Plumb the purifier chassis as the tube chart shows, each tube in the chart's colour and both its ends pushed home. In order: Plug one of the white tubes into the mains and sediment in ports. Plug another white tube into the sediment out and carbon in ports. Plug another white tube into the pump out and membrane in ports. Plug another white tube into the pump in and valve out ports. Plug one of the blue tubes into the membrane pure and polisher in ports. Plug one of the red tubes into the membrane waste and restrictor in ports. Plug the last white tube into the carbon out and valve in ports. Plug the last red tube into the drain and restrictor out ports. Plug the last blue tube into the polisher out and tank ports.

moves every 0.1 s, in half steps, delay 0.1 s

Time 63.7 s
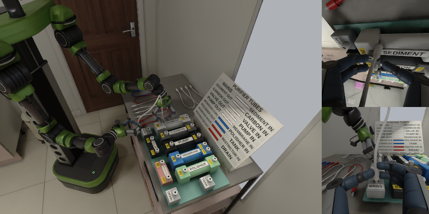C544 R474696414592498540540491409004t500490625i512511630m488512631e351710407 L508702426499585448598511516026t500522630i512478631m488479631e420685490

L498502508491496504500
L497504512484492506500
L496508515477488508500
L495508517475488507500
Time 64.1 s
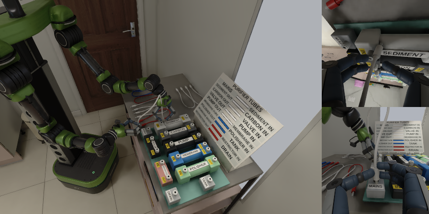C544 R474696414592498540540491409004t500490625i512511630m488512631e351710407 L508703427499583444598513518026t500522630i512478631m488479631e419687492

L496508515477490506500
L496506515482492505500
hold
L496502507
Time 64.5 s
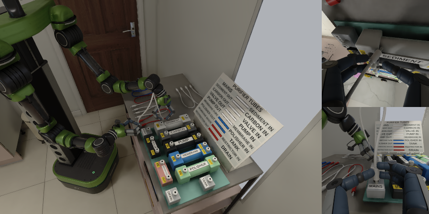C544 R474696414592498540540491409004t500490625i512511630m488512631e351710407 L507704429500575434596519521026t500522630i512478631m488479631e417690495

hold
hold
hold
L498500501504502495500
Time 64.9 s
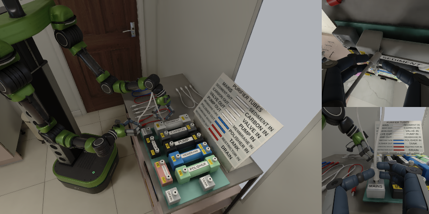C544 R474696414592498540540491409004t500490625i512511630m488512631e351710407 L507704429500575433596520521026t500522630i512478631m488479631e417690496

L496500501508504488500
L494500500512508479500
L492500500516510473500
L492500500517510471500
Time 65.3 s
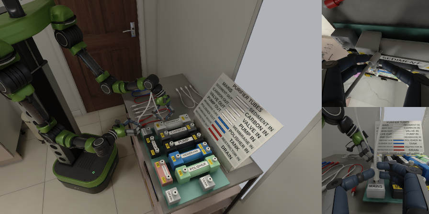C544 R474696414592498540540491409004t500490625i512511630m488512631e351710407 L507705429503577437597512520026t500522630i512478631m488479631e415692496

L494498500515508475500
L493500502512506481500
L494500500508506486500
hold
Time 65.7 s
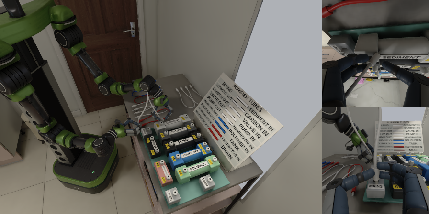C544 R474696414592498540540491409004t500491625i512511630m488512631e351710407 L506705429510581442599499516026t500522630i512478631m488479631e412693495

L496500501504502495500
hold
hold
hold
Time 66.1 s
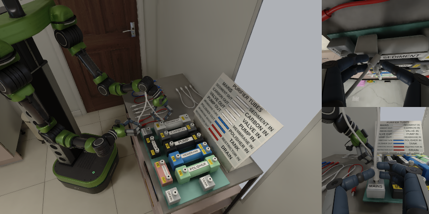C544 R474696414592498540540491409004t500491625i512511630m488512631e351710408 L506705429512582444599495514026t500522630i512478631m488479631e411694495

L496500499504506495500
L497500497507510491500
L495500494511518484500
L493500494514522481500
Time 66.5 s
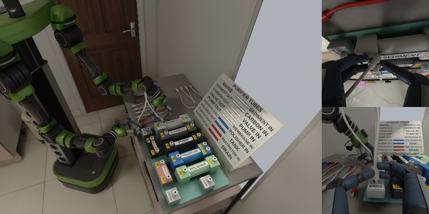C544 R474696414592498540540491409004t500491625i512511630m488512631e351710408 L506705429513583445599492511026t500522630i512478631m488479631e410694495

L493500494514522481500
L493502494511520482500
L493502494508516486500
L493502494507510490500
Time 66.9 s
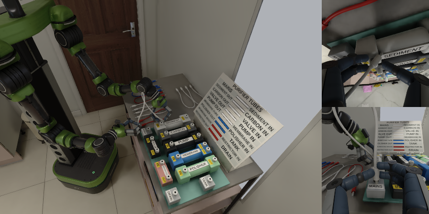C544 R474696414592498540540491409004t500491625i512511630m488512631e351710407 L505706428515585450598482499026t500522630i512478631m488479631e409695495

L495500496504506493500
hold
hold
hold
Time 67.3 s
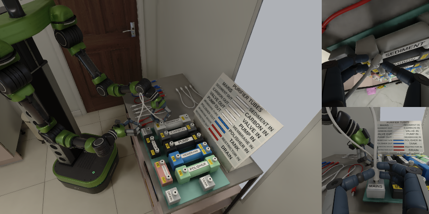C544 R474696414592498540540491409004t500491624i512511630m488512631e351710408 L504706427517586451597478495026t500522630i512478631m488479631e408695495

hold
L495500496
L494500492
L493500490
hold
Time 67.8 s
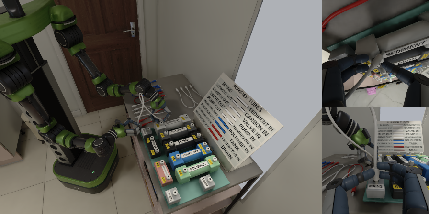C544 R474696414592498540540491409004t500491624i512511630m488512631e351710407 L504706426517586451597478495026t500522630i512479630m488479631e408695494

L497500497
hold
hold
Lt500495500i500505501m500505500
hold
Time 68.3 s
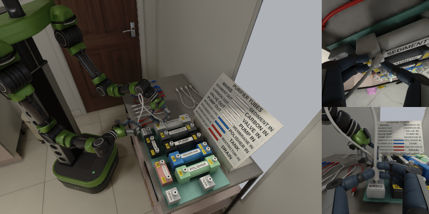C544 R474696414592498540540491409004t500491624i512511630m488512631e351710407 L504706426517586451597478495025t500522630i512480630m488479631e408695494

L500502500t500495500i500505500m500505500
Lt500495500i500505500m500505500
Lt500495500i500505500m500505500
Lt500501500i500505500m500505500
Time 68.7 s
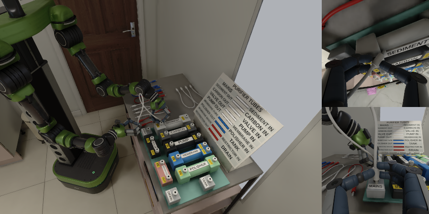C544 R474696414592498540540491409004t500491624i512511630m488512631e351710407 L504706426517586451597478495012t500515630i512487631m488486631e408695494

Lt500501500i500505500m500505500
Lt500496498i500502499m500502499
Lt500489495i500505497m500506496
Lt500484490i500509494m500510493
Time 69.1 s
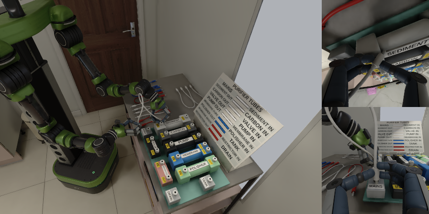C544 R474696414592498540540491409004t500491624i512511630m488512631e351710407 L504706426517586451597478495010t500516630i512490631m488488631e408695494

Lt500483488i500510493m500513492
hold
Lt500483489i500508496
hold
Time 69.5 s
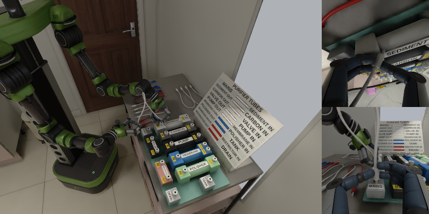C544 R474696414592498540540491409004t500491624i512511630m488512631e351710408 L504706426517586451597478495008t500515629i512493627m488487631e408695494

hold
hold
hold
hold
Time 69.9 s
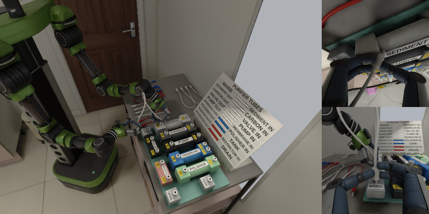C544 R474696414592498540540491409004t500491624i512511630m488512631e351710407 L504706426517586451597478495008t500515629i512493628m488487631e408695494

hold
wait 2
Lt500491495i500504498m500507496
Lt500499500i500501500m500501500
Lt500502500i500499500m500498500
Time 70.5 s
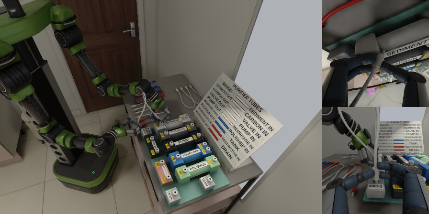C544 R474696414592498540540491409004t500491624i512511630m488512631e351710407 L504706426517586451597478495008t500515630i512492628m488487631e408695494

Lt500503500i500498500m500497500
Lt500504500i500497500m500495500
L498498501t500507500i500490501m500492500
Li500490502m500494500
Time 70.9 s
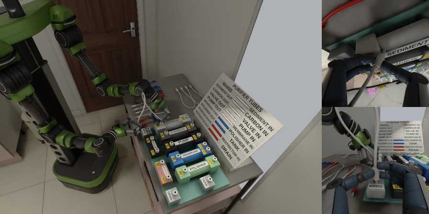C544 R474696414592498540540491409004t500491624i512511630m488512631e351710407 L504707426517586451597478495018t500520630i512488629m488483631e408695494

Lt500502500
Li500495502
Li500495502
hold
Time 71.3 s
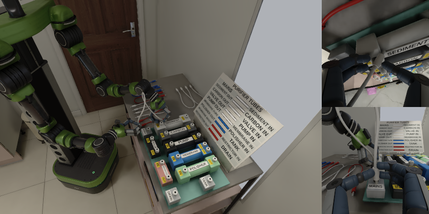C544 R474696414592498540540491409004t500491624i512511630m488512631e351710407 L504706426517586451597478495025t500523630i512481630m488479631e408695494

Li500495502
hold
Li500495502
L499500502502500499500
L499498504507500496500i500495502
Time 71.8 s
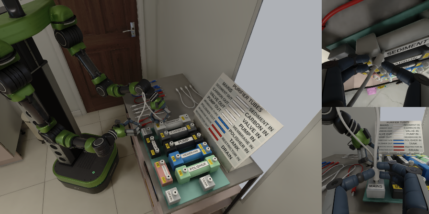C544 R474696414592498540540491409004t500491624i512511630m488512631e351710407 L504706426517586451597478495026t500522630i512480630m488479631e408695494

L499496504510498493500
L500494506512498493500
L501494504510498495500
L501494504i500499501
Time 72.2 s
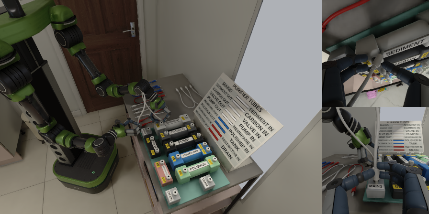C544 R474696414592498540540491409004t500491624i512511630m488512631e351710407 L504706427520588457597476494028t500522630i512476632m488479631e408695493

L499494502503500497500i500501500
Li500503499
Li500503499
hold
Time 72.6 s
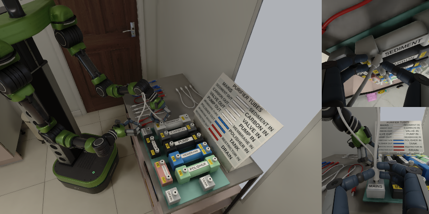C544 R474696414592498540540491409004t500491624i512511630m488512631e351710407 L504705427521588458596474494027t500522630i512478631m488479631e408695493

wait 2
L496498499
L495498496
hold
L497498497
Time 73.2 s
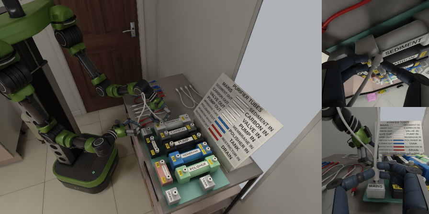C544 R474696414592498540540491409004t500491624i512511630m488512631e351710408 L504705426521588458596474494027t500522630i512478631m488479631e408695493

hold
hold
hold
hold
Lt500496500i500505500m500505500
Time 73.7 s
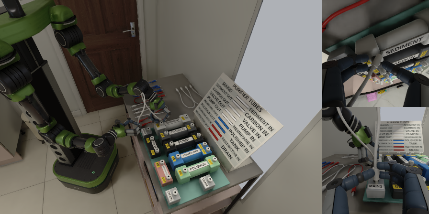C544 R474696414592498540540491409004t500491624i512511630m488512631e351710408 L504705426521588458596474494027t500522630i512478631m488479631e408695492

Lt500495500
L498496501t500495500i500505500m500506500
Lt500495500i500505500m500506500
Lt500495500i500505500m500506500
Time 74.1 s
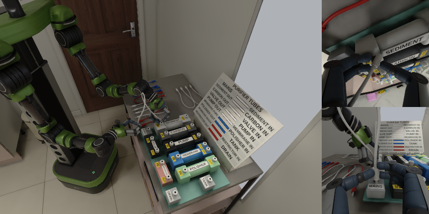C544 R474696414592498540540491409004t500491624i512511630m488512631e351710407 L504705426521588458596474494015t500517630i512484631m488485631e408695492

Lt500495500i500505500m500506500
Lt500495500i500505500m500506500
Lt500500499i500501499m500506499
Lt500499499i500502499m500501499
